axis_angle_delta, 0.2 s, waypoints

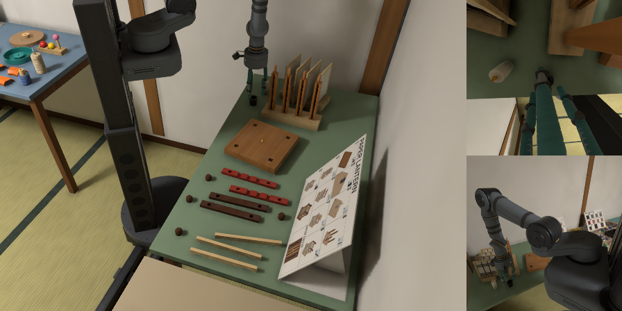R 482 95 67, 0 0 -100, 17 -98 0, 58. Base. Camera 46 -1245 999, 18 70 -69, 97 -24 0

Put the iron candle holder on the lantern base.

position: -0.2 -0.4 -2.0; rotation: 0.98 0.16 -0.09 0.1
base: 0.0 0.0 0.0
